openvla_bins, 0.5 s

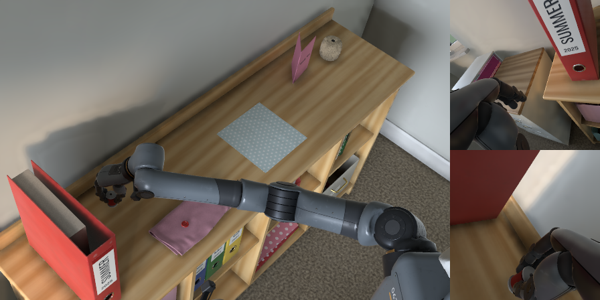R -310 131 1592, -9 62 78, -97 -24 8, 10, tips 17 34 124, 25 59 125, 6 60 125, -13 41 60. L -146 424 1247, -10 62 78, 99 4 9, 96, tips 17 13 122, 29 -106 123, 6 -107 125, -18 -107 121. Camera 1421, 10 -62 -78

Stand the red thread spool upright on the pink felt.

187 124 132 128 128 128 0 128 130 128 128 128 128 128 127 128 128 128 129 128 128 128 128 128 128 255 128 128 128 128 128 128 128 128 128 128 128 128
